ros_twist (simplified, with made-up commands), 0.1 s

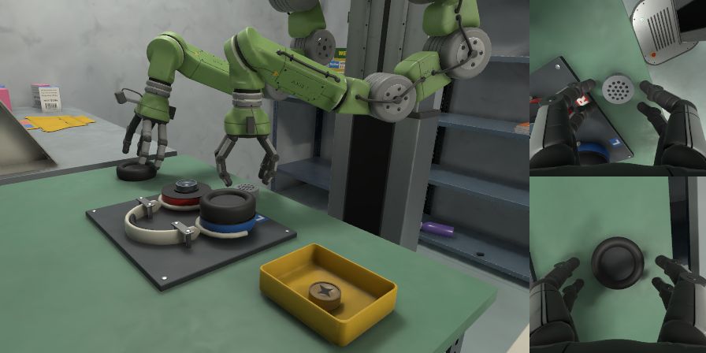R 519 -249 898, 31 -4 -95, -11 -99 0, 107, tips 18 -62 147, 18 61 147, -18 62 147, -18 -62 147. L 399 5 891, 0 0 -100, -88 48 0, 62, tips 18 38 147, 18 -39 147, -18 -39 147, -18 39 146. Base. Camera 886 617 1152, -63 -71 -32, -76 65 3

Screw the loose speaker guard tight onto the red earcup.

right_twist: {linear: {x: 0.029, y: -0.003, z: -0.077}, angular: {x: 0.00, y: 0.00, z: 0.00}}
right_gripper: {position: 0.101}
right_thumb: {thumb_x: 0.000, thumb_y: 0.000, thumb_z: 0.000}
right_index: {index_x: 0.000, index_y: -0.019, index_z: 0.000}
right_middle: {middle_x: 0.000, middle_y: -0.019, middle_z: 0.000}
right_ring: {ring_x: 0.000, ring_y: 0.020, ring_z: 0.000}
left_twist: {linear: {x: 0.001, y: -0.001, z: -0.065}, angular: {x: 0.00, y: 0.00, z: 0.00}}
left_gripper: {position: 0.053}
left_thumb: {thumb_x: 0.000, thumb_y: -0.019, thumb_z: 0.000}
left_index: {index_x: 0.000, index_y: 0.019, index_z: 0.000}
left_middle: {middle_x: 0.000, middle_y: 0.018, middle_z: 0.000}
left_ring: {ring_x: 0.000, ring_y: -0.018, ring_z: 0.000}
cmd_vel: {linear: {x: 0.000, y: 0.000}, angular: {z: 0.00}}
